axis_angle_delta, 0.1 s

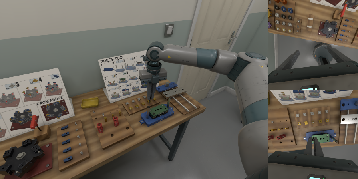R 580 -323 966, 1 1 -100, -17 -98 -1, 9. L 391 401 1126, 0 0 -100, 41 -91 0, 128. Base. Camera 134 -34 1418, 73 -31 -61, -39 -92 0

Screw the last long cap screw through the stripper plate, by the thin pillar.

right position: -2.3 -5.7 0.2; rotation: -0.02 0.01 1.00 19.5; gripper: 0.0
left position: 0.0 0.0 0.0; rotation: 1.00 -0.01 0.04 0.1
base: 0.0 0.0 0.0
